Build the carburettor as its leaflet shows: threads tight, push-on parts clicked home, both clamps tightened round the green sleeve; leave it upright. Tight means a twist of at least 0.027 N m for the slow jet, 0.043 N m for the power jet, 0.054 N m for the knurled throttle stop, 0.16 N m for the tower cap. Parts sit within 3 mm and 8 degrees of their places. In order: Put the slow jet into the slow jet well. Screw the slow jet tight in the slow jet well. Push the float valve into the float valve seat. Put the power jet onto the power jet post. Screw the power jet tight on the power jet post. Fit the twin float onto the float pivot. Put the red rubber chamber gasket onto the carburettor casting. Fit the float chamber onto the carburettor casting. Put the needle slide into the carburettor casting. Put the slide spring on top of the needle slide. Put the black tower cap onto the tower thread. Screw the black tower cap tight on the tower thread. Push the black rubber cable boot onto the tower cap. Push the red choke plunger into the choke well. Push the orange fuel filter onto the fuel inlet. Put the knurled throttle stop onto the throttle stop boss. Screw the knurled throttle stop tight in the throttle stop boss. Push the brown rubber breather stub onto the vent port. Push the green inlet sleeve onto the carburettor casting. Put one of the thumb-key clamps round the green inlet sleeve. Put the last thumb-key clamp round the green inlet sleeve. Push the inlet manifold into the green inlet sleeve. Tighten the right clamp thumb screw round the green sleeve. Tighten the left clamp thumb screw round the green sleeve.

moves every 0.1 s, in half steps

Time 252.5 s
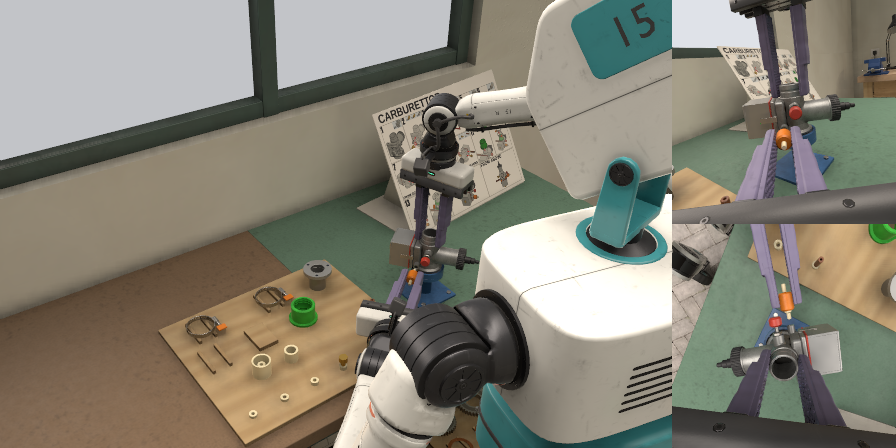C534 R546698531500600500419500559034e613612503 L537708517528503596596500472018e498709380

L500500500500502500500
L500502503
L500502506501502499500
L503500509
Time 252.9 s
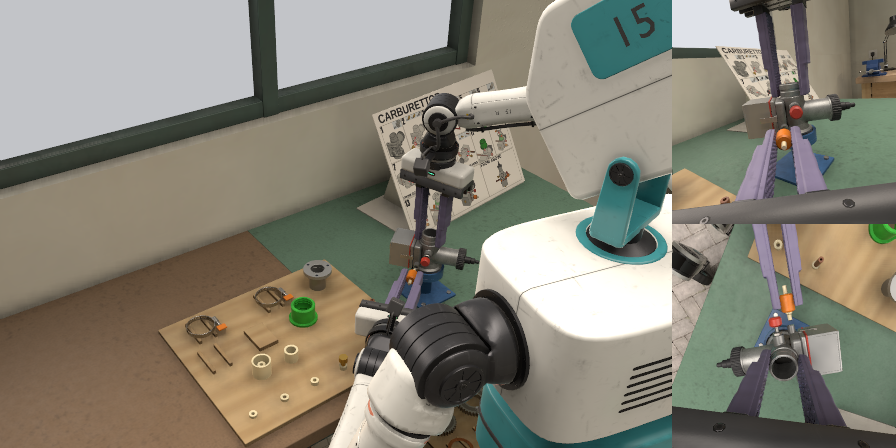C534 R546698531500600500419500559034e613612503 L537708518530502596596500470018e497709381

L504498510500502500500e505504509
L504500510e508506509
L504500510e505504509
L504500510
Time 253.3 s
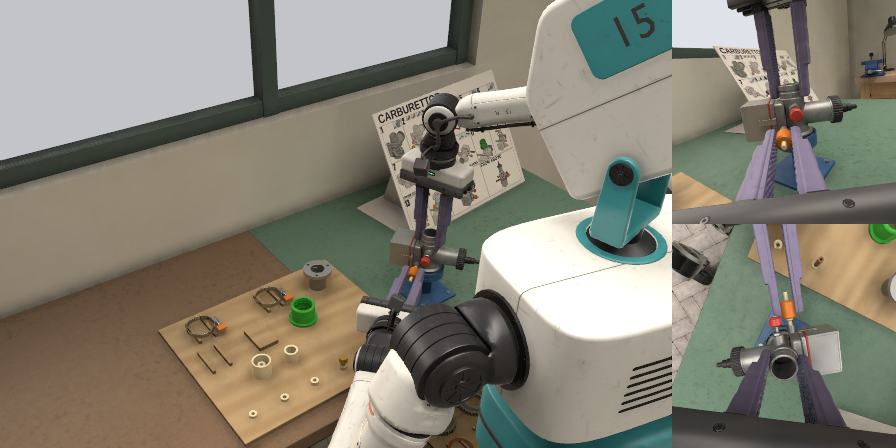C534 R546698531500600500419500559034e613612503 L538708520530502595595500470018e498710383

L504500510
L503500509
L503500509
L504502510
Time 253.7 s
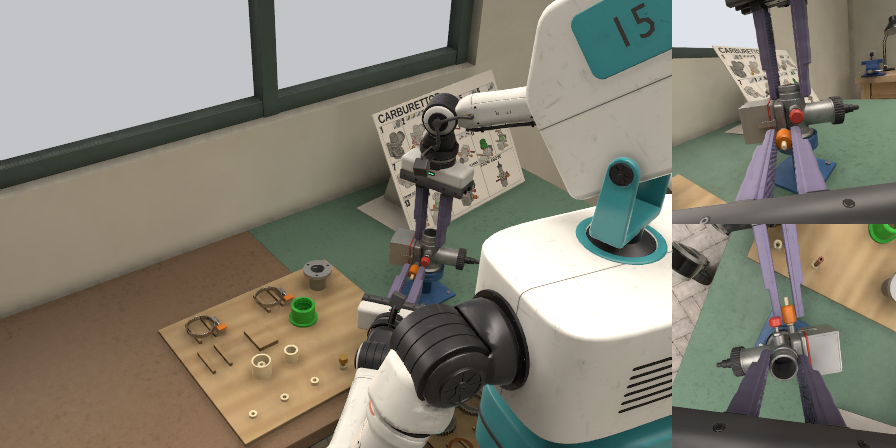C534 R546698531500600500419500559034e613612503 L538708521530502595595500470018e498710385

L505500514e515508510
L505500517
L508500520
R500500500 L509502524
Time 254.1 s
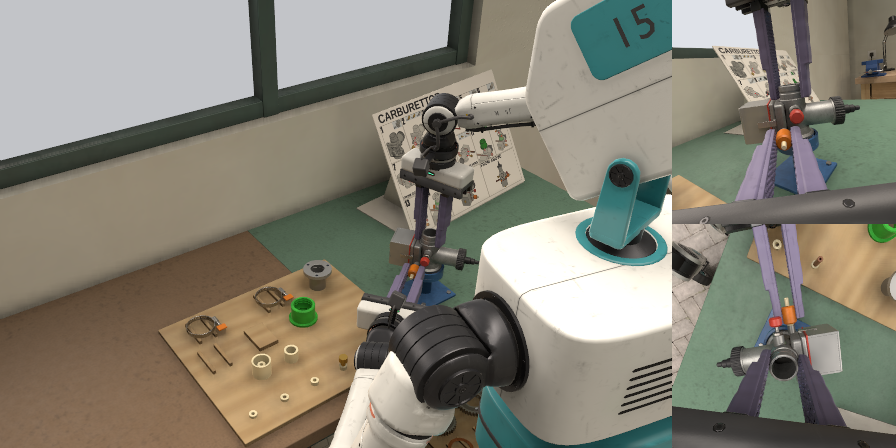C534 R546698531500600501420500560034e613612504 L538708522530502595595500470018e500711385

R501502501500500500500 L501502501
hold
hold
hold
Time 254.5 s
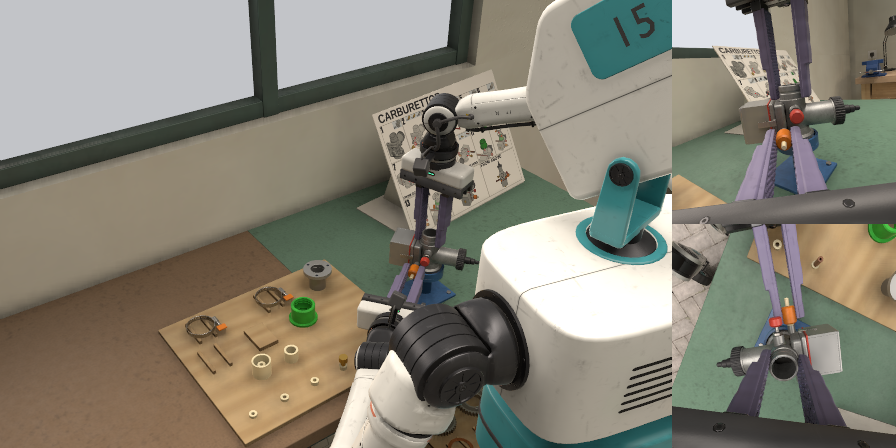C534 R546698531500600501420500559034e613612503 L538708522530502595595500470018e500711385

hold
hold
L501500501
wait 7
L500500500500500500514
hold
hold
